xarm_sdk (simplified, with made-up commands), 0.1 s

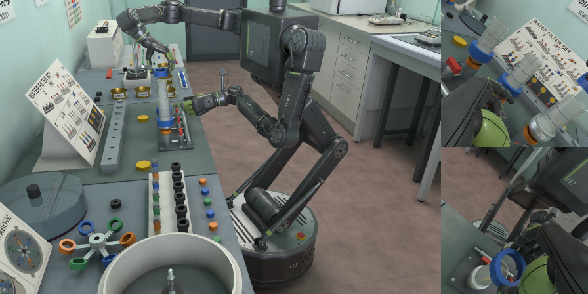R 430 -188 1003, 0 1 -100, -98 18 0, 52, tips 15 14 124, 22 81 126, 4 81 125, -13 74 121, -28 76 109. L 373 -121 878, 62 -75 -22, -77 -64 0, 46, tips 15 -5 124, 15 -88 125, 6 -44 74, -9 -40 66, -21 -39 59. Base. Camera 822 1194 1409, -38 -80 -47, -90 43 1
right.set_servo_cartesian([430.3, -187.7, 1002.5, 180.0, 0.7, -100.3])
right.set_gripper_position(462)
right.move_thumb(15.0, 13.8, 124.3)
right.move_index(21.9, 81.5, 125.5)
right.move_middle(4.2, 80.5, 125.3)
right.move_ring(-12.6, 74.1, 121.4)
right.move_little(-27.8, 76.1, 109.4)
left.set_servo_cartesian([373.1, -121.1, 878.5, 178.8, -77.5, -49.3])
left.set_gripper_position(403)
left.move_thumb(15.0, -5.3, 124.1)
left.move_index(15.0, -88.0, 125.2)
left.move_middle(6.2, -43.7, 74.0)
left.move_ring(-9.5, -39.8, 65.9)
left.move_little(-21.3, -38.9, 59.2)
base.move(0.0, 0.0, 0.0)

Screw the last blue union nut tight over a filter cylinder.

right.set_servo_cartesian([428.7, -191.9, 986.3, 179.7, 7.0, -100.4])
right.set_gripper_position(331)
right.move_thumb(17.1, 35.0, 120.4)
right.move_index(19.9, 67.5, 123.5)
right.move_middle(3.8, 72.7, 123.6)
right.move_ring(-12.6, 74.0, 121.4)
right.move_little(-27.7, 75.9, 109.4)
left.set_servo_cartesian([386.7, -138.2, 871.6, 179.0, -77.5, -49.4])
left.move_thumb(15.0, -5.5, 124.1)
left.move_index(14.7, -87.9, 124.9)
left.move_middle(6.2, -43.8, 73.6)
left.move_ring(-9.5, -39.7, 65.9)
left.move_little(-21.1, -39.0, 59.3)
